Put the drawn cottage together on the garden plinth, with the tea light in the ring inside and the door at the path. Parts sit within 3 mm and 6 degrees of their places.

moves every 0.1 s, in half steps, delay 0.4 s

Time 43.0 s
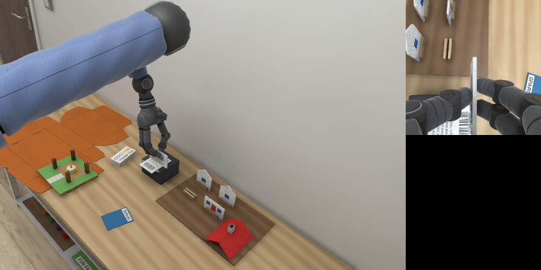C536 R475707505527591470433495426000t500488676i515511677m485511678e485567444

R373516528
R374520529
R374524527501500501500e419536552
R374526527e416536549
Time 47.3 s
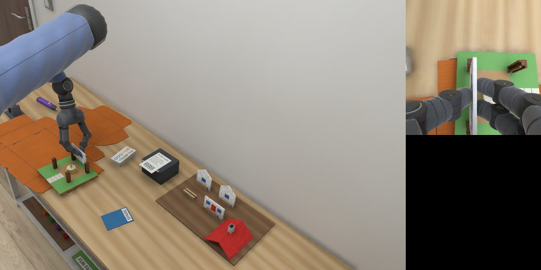C536 R395730522523592468430492429000t500488676i515511677m485511678e429584479

Rt500498500i500501500m500502500
R500498497t500497500i500503500m500503500
Rt500497500i500504500m500504500
R499498499t500497500
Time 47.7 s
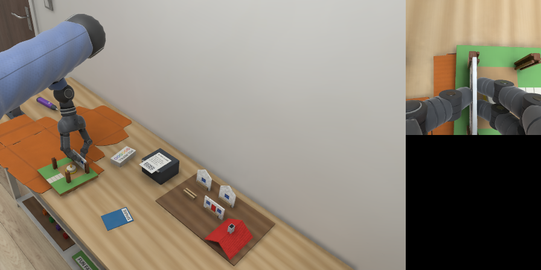C536 R394738522523592468430492429001t500488676i515512678m485511678e427591479

Rt500497500m500503500
Ri500502500
Rm500502500
Rt500499500
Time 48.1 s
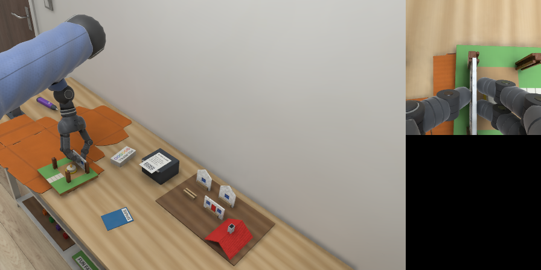C536 R395738522523592468430492429007t500485676i515515678m485514678e427591479

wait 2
R500468497
R508440494t500496500i500504500m500504500e517456494
R542428483e541440485
R579438469i500503500m500503500
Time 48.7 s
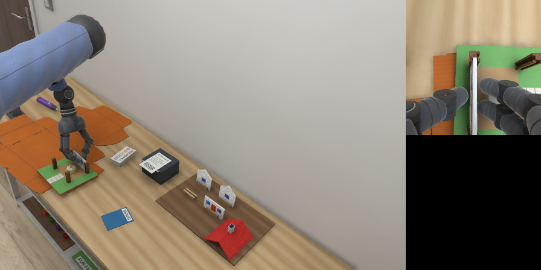C536 R395738522523592468430492429013t500482676i515517678m485517678e427591479

R606452462
R616468458
R620476456499500499500e584472459
R619482455e576472458
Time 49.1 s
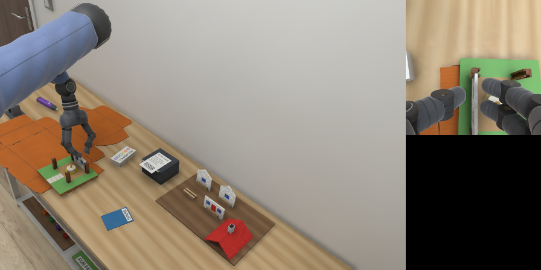C536 R404726519523592468431493428020t500478676i515520678m485520678e437579475

R617484456
R617488456500498497500
R622488458
R620492456e565486452
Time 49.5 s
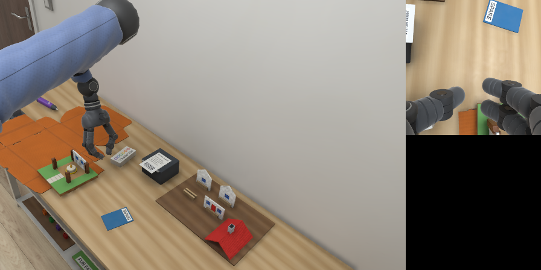C536 R426721512523592468431492428020t500478676i515520678m485520678e452573468

R620494456
R619492458
R620496456
R620498456500498497500e571518438
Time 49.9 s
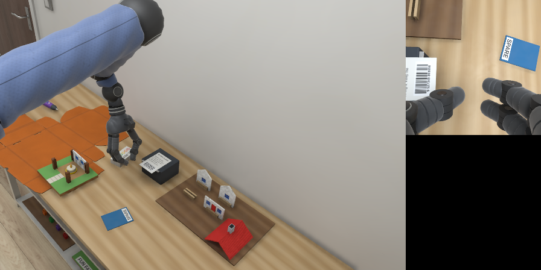C536 R456719502524592468431493428020t500478676i515520678m485520678e473567454

R622498455e569524436
R623500456e571538432
R622502458e562534435
R619506455500498497500
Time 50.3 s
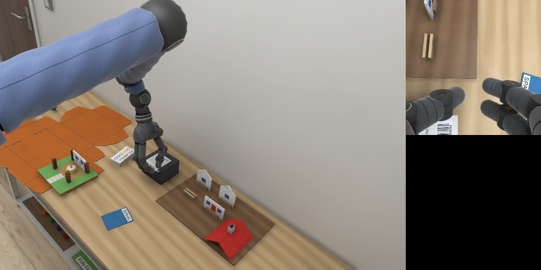C536 R482719493524592469431493428020t500478676i515520678m485520678e488566441

R619506458
R617508459e543536449
R606514462e540544452
R589518465
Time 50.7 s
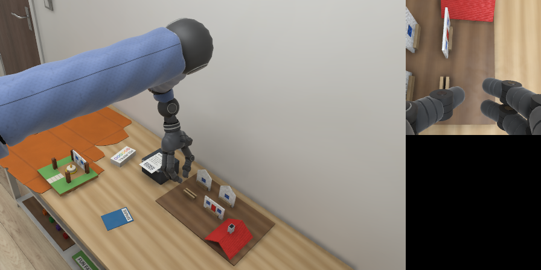C536 R505720486525592468432493427020t500478676i515520678m485520678e499571430

R557518477
R528514489e508532492
R507506496
hold
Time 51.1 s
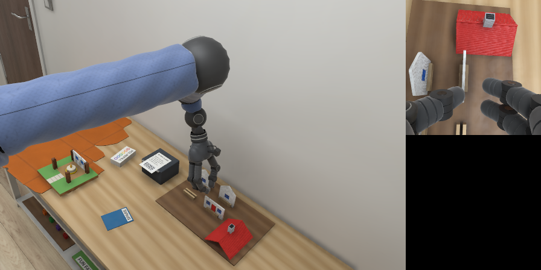C536 R529723478525591468432494427020t500478676i515520678m485520678e508575418

hold
hold
hold
hold
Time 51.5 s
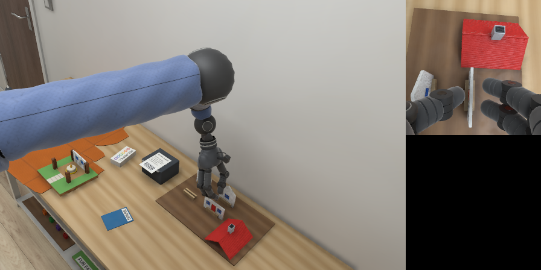C536 R536726475526591469432494427020t500478676i515520678m485520678e511580414

R497496500
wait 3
R496520499t500501500i500499500m500499500
R496542499t500504499i500497499m500497499
R497552497t500501500i500499500m500499500e496552513
R499546499t500503499i500497499m500497499
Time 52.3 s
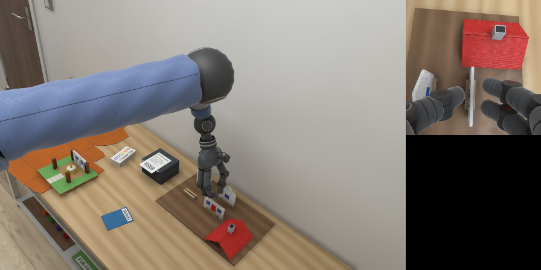C536 R536726476526591469432494427020t500478676i515520678m485520678e511580415

R500540497t500503501i500496501m500496501e499554504
R499530499
R499518496t500503501i500496501m500496501
Rt500504500i500494500m500495500
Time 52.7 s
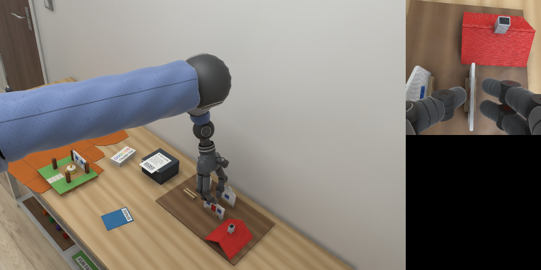C536 R535733476526591468432494427016t500480676i515519678m485519678e510585416

Rt500505500i500494500m500494500
Rt500505500i500494500m500494500
Rt500502500i500495499m500494499
Rt500503498i500497498m500497498
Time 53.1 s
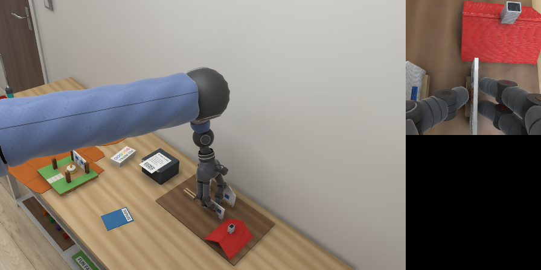C536 R536741475526591468432494427009t500483677i515515679m485515679e510592417

Rt500506497i500496497m500496497
Rt500508496i500495497m500495497
R499496499
Rm500494498
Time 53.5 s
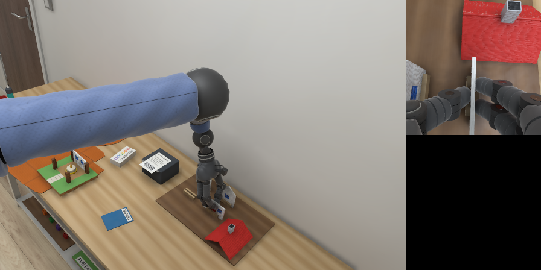C536 R536741475526591469432494427002t500486677i515510679m485511679e510592417

hold
hold
R496470499
R489442500
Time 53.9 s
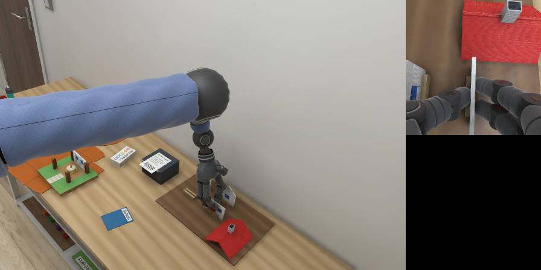C536 R536741475526591469432494427001t500487676i515510678m485511678e510592417

R463418506
R435410511
R405420518e486460520
R387436522e477470534
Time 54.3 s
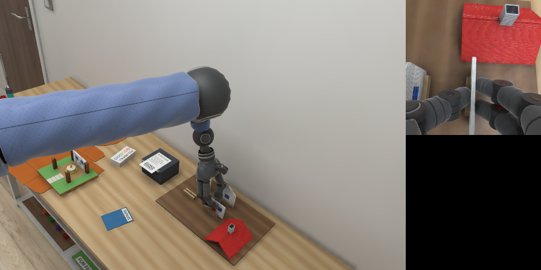C536 R535735476526591469432494427001t500487676i515510678m485510678e511589415

R376452525e472476542
R371462527e457466559
R368470527e450466566
R367474525e449474565
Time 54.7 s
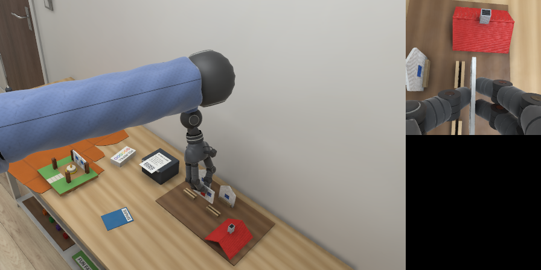C536 R518719479527591470432495426001t500487676i515510678m485510678e510579416

R366478524501500501500e442468566
R367482525e439472566
R367484525e441490565
R366488527e435490568
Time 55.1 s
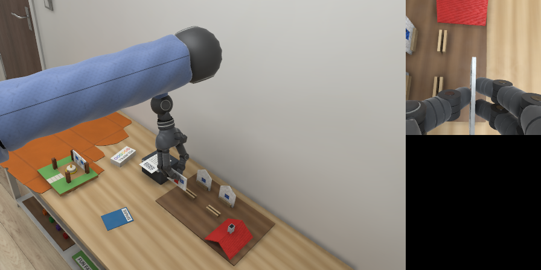C536 R494714484527591469432495426001t500487676i515510678m485510678e504573424

R366492527e422480572
R367492525e424490568
R370494525e432508559
R370496525500502503500e432514556
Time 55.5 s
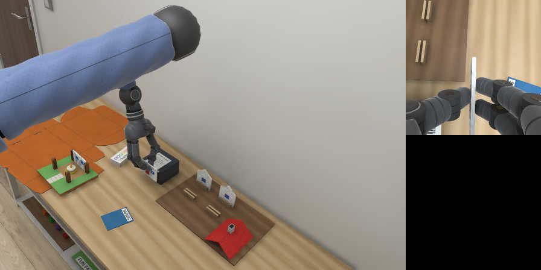C536 R467711489527592470433496426001t500487676i515510678m485510678e492567437

R370502525e425516558
R368502527501500501500
R368504527
R368508524
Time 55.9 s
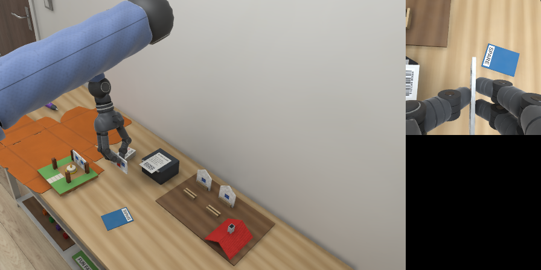C536 R439710495526592470433496426001t500487676i515510678m485510678e475564452

R368514524e412532551
R373518525e402526549
R387524522e392510545
R407528517e409506534
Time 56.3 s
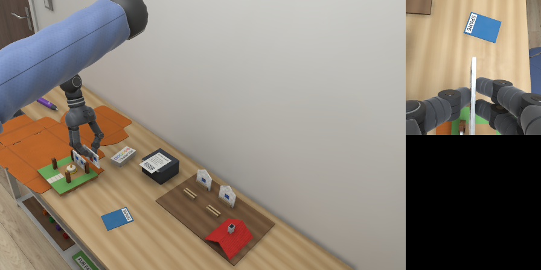C536 R411711500526592471432496426001t500487676i515510678m485510678e459568464

R441526511e446514520
R472522503
R493512501
hold
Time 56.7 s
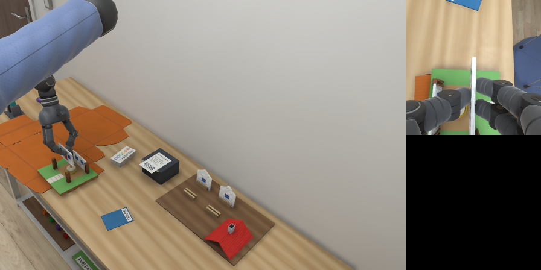C536 R386716505526592470432495426001t500487676i515510678m485510678e437572475

R497498500501500501500
hold
hold
R497498497
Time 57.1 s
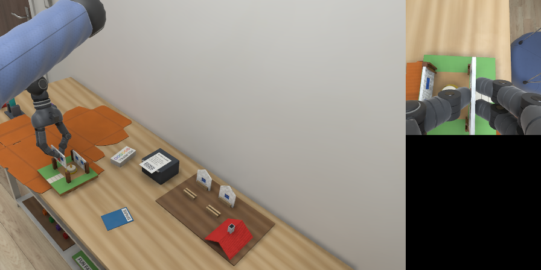C536 R381720506525592471432495427001t500487676i515510678m485510678e429574477

hold
hold
hold
R499498499
hold
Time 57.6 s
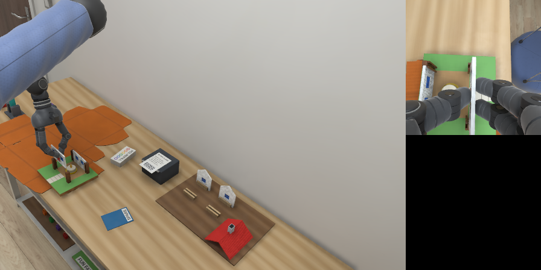C536 R380720506525592471432495426001t500487676i515510678m485510678e430574477

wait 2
R499500499
R500504500499502501500
R500508500
R499510499499500501500
R499510499
R497508500
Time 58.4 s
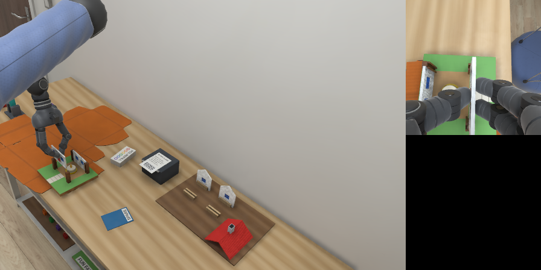C536 R381721506525592471432495427001t500487676i515510678m485510678e430575477

R497508500
R497510497
R497506497
R499502499
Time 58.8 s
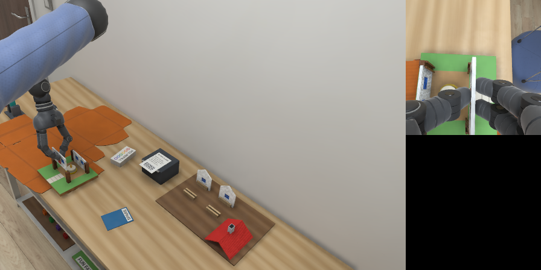C536 R381723506524592470432493427001t500487676i515510678m485510678e430577478

hold
hold
hold
R497514497
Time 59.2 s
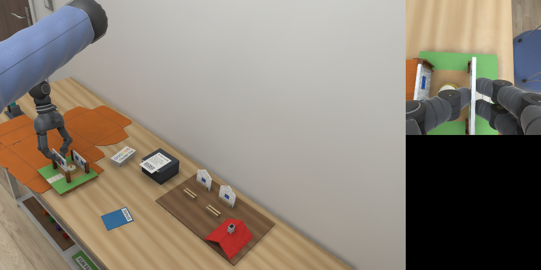C536 R381725506524592470432494427001t500487676i515510678m485510678e430579478

R496530499
R496540499
R497540500
R497536497
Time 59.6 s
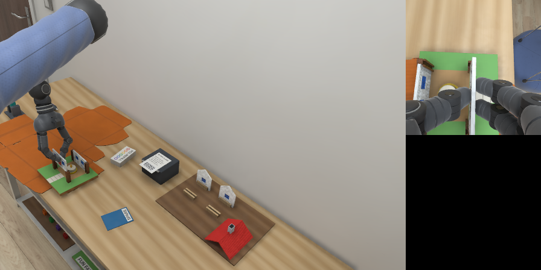C536 R381726506524592470432494427001t500487676i515510678m485510678e430580478

R497530497t500505498i500496499m500495498
R499516499t500502499i500499499m500498499
Rt500499500i500501500m500501500
Rt500498500i500502500m500502500
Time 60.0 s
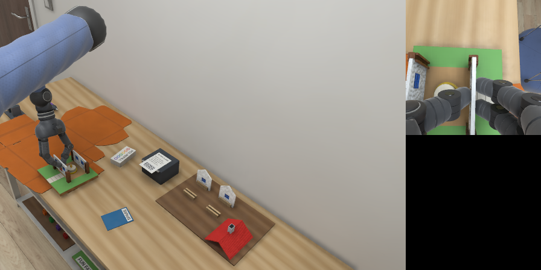C536 R380735506524592470432493427001t500487676i515510678m485510678e428586479

Rt500497500i500503500m500503500
Rt500496500i500504500m500504500
hold
Rt500499500i500504500m500504500
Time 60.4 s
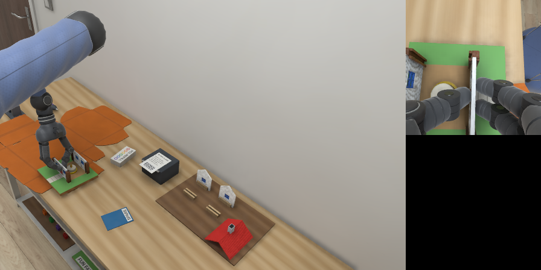C536 R380737506524592470432494427003t500486676i515511678m485511678e428588479

Rt500499500
hold
hold
hold
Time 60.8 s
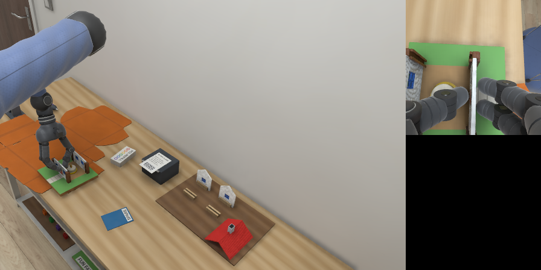C536 R381737506524592470432494427010t500482676i515515678m485515678e428588479

R499470499e501482499
R507442499t500496500i500503500m500503500e507458496
R542430500
R579438500i500503500
R609456502
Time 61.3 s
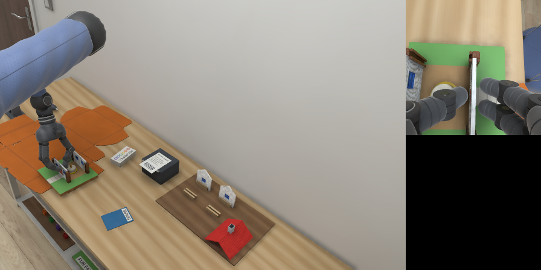C536 R381737506524592470432494427013t500482676i515517678m485517678e428588479

R620468502499500499500e567470470
R624478503e561474470
R623482502497500497500e558480470
R622484503e555484470
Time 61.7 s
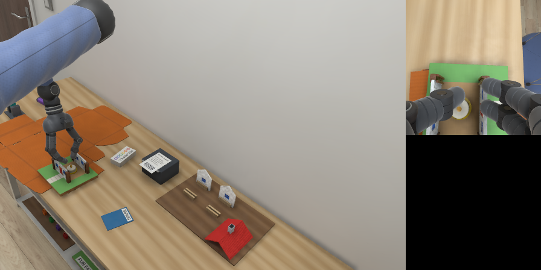C536 R392724507524592470432494427020t500478676i515520678m485520678e436577476

R622488500
R624488500500500497500
R626490502499500496500
R626492502e538498476
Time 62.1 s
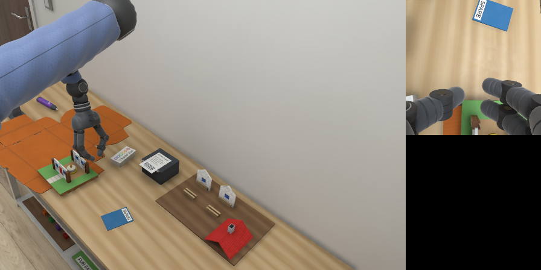C536 R419720508524592469432493427020t500478676i515520678m485520678e451571469

R622494503e534496477
R623494502500500497500
R623494502e541520476
R626494502499498496500e548536472
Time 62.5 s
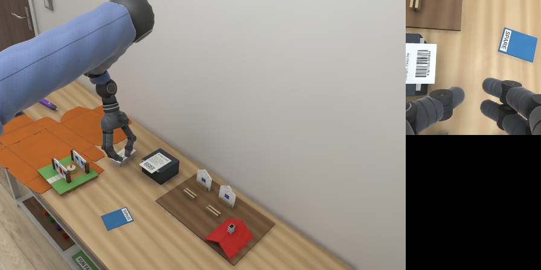C536 R450718509525591468432493427020t500478676i515520678m485520678e465568460

R626496502e540536477
R624498500e527526484
R623498502e527534484
R623496502501500496500e530544482
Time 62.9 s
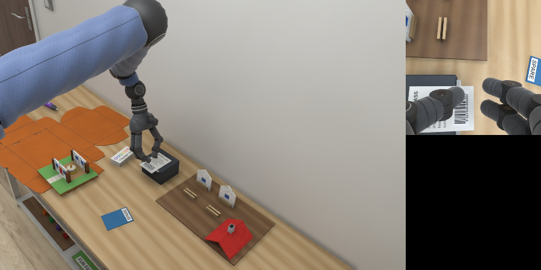C536 R477718510526591467432493427020t500478676i515520678m485520678e475570454

R623498502
R607500503
R588498503500498497500e504540501
R558496502e504542501
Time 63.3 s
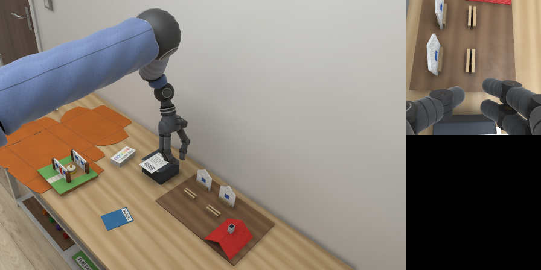C536 R504718510527590467432494427020t500478676i515520678m485520678e482575449

R533498499e501534501
R513496499e500526503
Re494516506
hold
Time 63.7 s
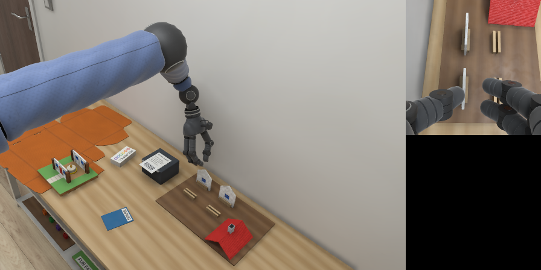C536 R522718511528590466432494427020t500478676i515520678m485520678e484580447

hold
R499520499t500503500i500498500m500498500
R496550496t500502499m500498499
R497560494t500502500i500498500m500498500
